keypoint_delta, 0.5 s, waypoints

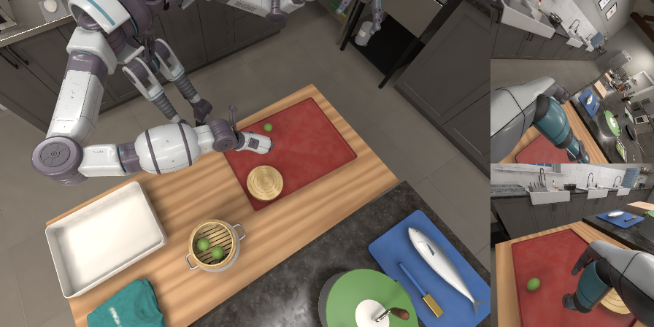R 61 887 460, 10 89 44, 94 6 -34, 30, tips 21 23 153, 22 93 155, 9 54 92. L 380 567 761, -28 32 -91, -94 -29 19, 119, tips 21 14 152, 30 -130 154, 6 -130 154. Base. Camera 996, 0 92 38, 100 0 0

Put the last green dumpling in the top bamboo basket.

R543561597509485522505475541t500501500i500500500m500500500 L500499500501501500501500500t500500500 B500500500
